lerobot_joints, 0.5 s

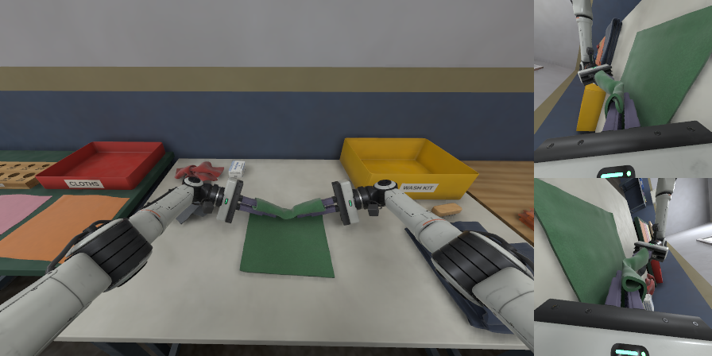R joints 63 17 -49 18 123 -87 -167, 616 -106 48, 2 94 -33, 47 28 84, 8. L joints 67 2 -56 10 127 -80 -168, 616 -19 50, -3 -94 -33, -45 31 -84, 6. Torso joints 344. Base. Head 0 36. Camera 158 0 510, 81 0 -58, 0 -100 0
{"right_j1.pos": 63.2, "right_j2.pos": 16.8, "right_j3.pos": -48.8, "right_j4.pos": 17.7, "right_j5.pos": 122.5, "right_j6.pos": -86.8, "right_j7.pos": -167.5, "right_grip.pos": 6, "left_j1.pos": 66.9, "left_j2.pos": 2.3, "left_j3.pos": -55.9, "left_j4.pos": 9.6, "left_j5.pos": 126.7, "left_j6.pos": -80.3, "left_j7.pos": -168.4, "left_grip.pos": 5, "t1.pos": 344.4, "forward.pos": 0.0, "left.pos": 0.0, "turn_left.pos": 0.0, "pan.pos": 0.1, "tilt.pos": 35.6}

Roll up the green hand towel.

{"right_j1.pos": 62.2, "right_j2.pos": 21.7, "right_j3.pos": -50.9, "right_j4.pos": 28.8, "right_j5.pos": 125.1, "right_j6.pos": -84.0, "right_j7.pos": -161.1, "right_grip.pos": 6, "left_j1.pos": 65.7, "left_j2.pos": 9.8, "left_j3.pos": -61.4, "left_j4.pos": 26.4, "left_j5.pos": 131.0, "left_j6.pos": -75.0, "left_j7.pos": -159.9, "left_grip.pos": 4, "t1.pos": 321.1, "forward.pos": -0.1, "left.pos": 0.0, "turn_left.pos": 0.0, "pan.pos": 0.0, "tilt.pos": 35.6}
